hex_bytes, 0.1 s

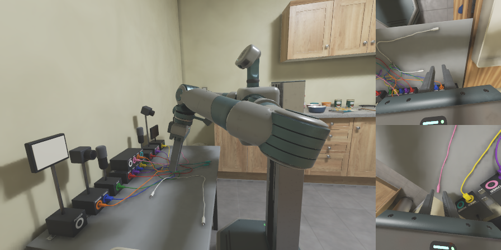R -109 424 1464, -9 96 26, -94 0 -34, 28. L -68 278 618, -27 96 4, -16 0 -99, 23. Base. Camera 1301, -1 20 98, 100 6 0

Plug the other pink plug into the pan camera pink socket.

8057F9899800800800C7D800800800800800800D11800800800
